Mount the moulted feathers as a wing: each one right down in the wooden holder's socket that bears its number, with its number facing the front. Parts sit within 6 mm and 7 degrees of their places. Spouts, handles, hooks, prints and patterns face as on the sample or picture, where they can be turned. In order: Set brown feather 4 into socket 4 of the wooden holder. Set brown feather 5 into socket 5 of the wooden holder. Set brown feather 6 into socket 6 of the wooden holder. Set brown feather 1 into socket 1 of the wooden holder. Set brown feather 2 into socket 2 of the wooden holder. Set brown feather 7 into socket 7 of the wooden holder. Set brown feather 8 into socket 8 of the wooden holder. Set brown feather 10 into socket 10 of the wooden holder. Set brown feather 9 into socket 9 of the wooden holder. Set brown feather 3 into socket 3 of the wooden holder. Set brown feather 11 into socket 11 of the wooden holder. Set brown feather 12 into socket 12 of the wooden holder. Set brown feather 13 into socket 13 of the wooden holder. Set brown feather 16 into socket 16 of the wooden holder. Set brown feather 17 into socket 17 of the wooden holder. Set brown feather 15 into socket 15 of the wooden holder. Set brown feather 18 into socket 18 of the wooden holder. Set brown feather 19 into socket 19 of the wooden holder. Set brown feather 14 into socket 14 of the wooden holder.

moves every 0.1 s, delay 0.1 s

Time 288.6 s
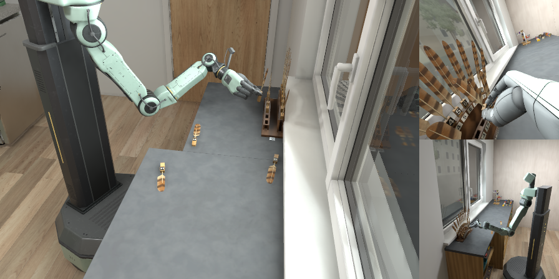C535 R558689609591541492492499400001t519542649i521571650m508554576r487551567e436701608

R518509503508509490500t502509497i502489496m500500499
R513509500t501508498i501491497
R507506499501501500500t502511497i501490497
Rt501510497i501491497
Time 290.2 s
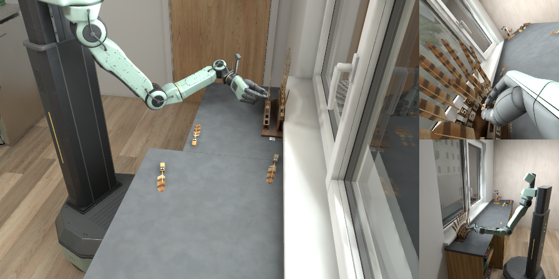C535 R565696610594529485482507402002t519541649i522571650m508554576r487551567e441698611

R500503499t501516495
R500504500t502517495i503484494
R501506500t502516495
R501508500t502515495i502485494
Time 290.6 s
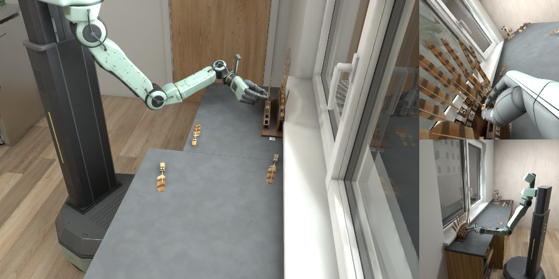C535 R565697610595529485482507402002t519541649i522570650m508554576r487551567e440698611

R501510499501500501500i501486495
R501510499502500502500
R501508499
R501505500501500501500
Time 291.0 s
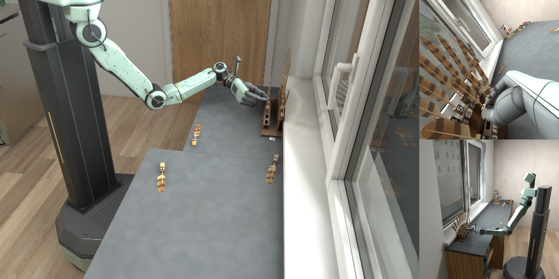C535 R565700610594530485482508402002t520541649i522570650m508554576r487551567e440698610

R501505500t501514496
hold
Rt500514496
hold
Rt500512497i502489497
Rt500504499i501496499
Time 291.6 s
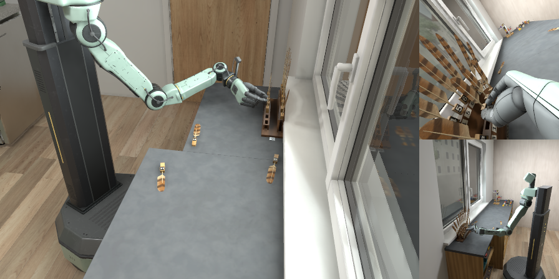C535 R565700610594530485482508402002t520541649i522570650m508554576r487551567e440698610

R500504501t500499500i499500500
R498503501i499500500
R496501502i500501500
R492498503
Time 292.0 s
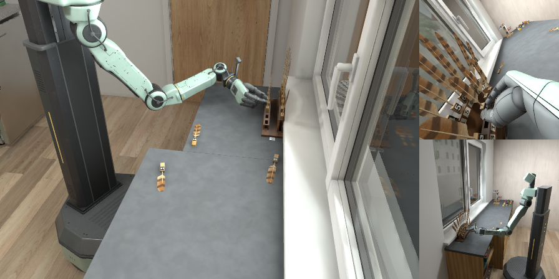C535 R564701610594531485482508402005t520539649i521572650m508554576r487551567e440699610

R487495501
R482495490500500501500t500499500m500500502r500499502
R478496476500501502500m500497505r500499506
R480497459501501504500t499500500i499500500m500499509r500497508
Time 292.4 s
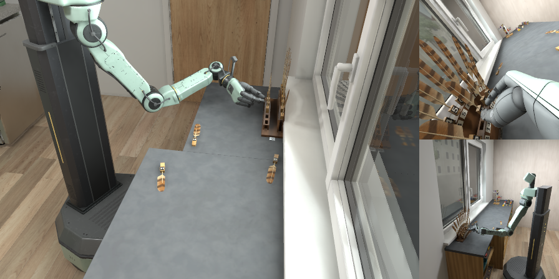C535 R558699608594532485482508402005t520539649i522572650m508554577r487551569e434703607

R485500446501501507500i499500500m500500505r500498508
R490502439500502510500m500500503r500499506
R495504436500502512500m500500503
R500506436501502513500
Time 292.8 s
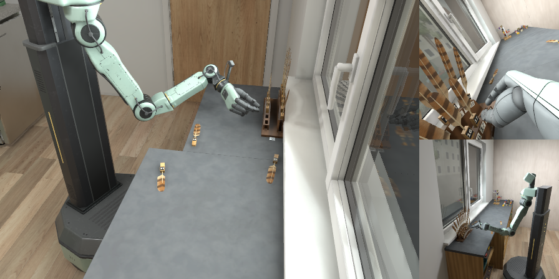C535 R552700583589544484479507402004t519539649i521572650m508552584r487548578e429707596

R503508436501503513500m500500503r500500501
R507509437500503512500m499500503
R510510437500502512500
R515513439501502512500
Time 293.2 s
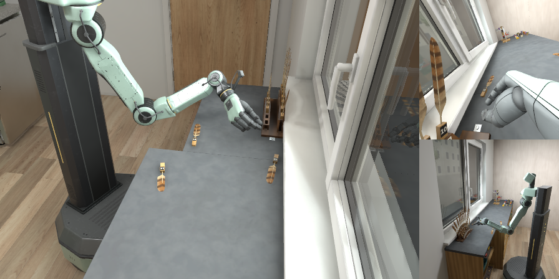C535 R553705555578560482475503403004t519539649i521572650m508552588r487548580e436705587

R519515442501502511500
R522516453500502508500
R524515465500502506500
R521512480
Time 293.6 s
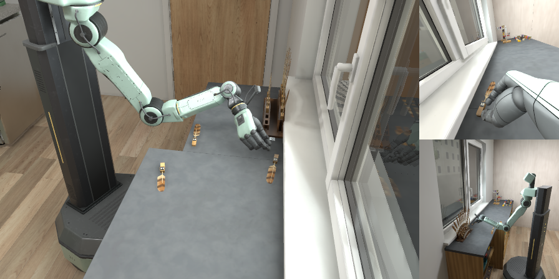C535 R562712532568571481473501404004t519539649i521572650m507552589r487548580e447698579

R515508491
R508504498
hold
hold
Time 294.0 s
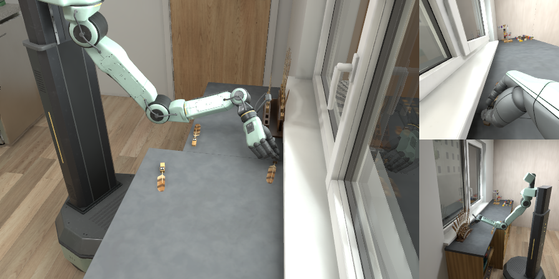C535 R567715528567572481472500404004t519539649i521572650m507552589r487548580e451695578

hold
R506504499
R512508497
R510510497
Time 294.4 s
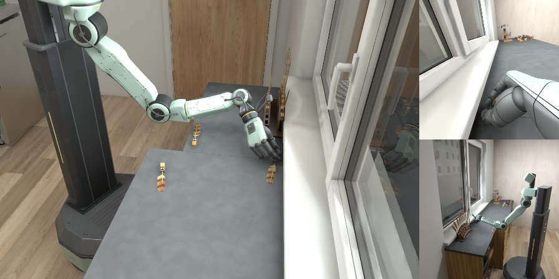C535 R570717527567572481472500404004t519539649i521572650m507552589r487548580e453694578

R503509499
R495504502
R490502503
R487502504
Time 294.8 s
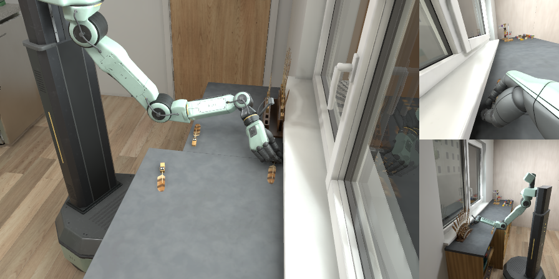C535 R569719528567572481472500404004t520540649i521572650m507552589r487548580e451695578

R485501505
R483501505
R482501505t498500499
R482501505t497500499
